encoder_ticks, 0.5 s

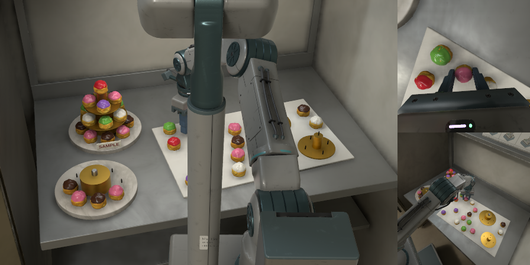R joints -4 62 24 68 -26 56 -24, 679 187 26, -1 0 -100, 82 -58 0, 40. Torso joints 537. Camera -719 163 1068, 79 0 -61, 0 -100 1
2000,2748,2321,2818,1756,2688,1781,40,537

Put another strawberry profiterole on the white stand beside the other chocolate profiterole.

2000,2749,2321,2817,1756,2688,1780,30,537
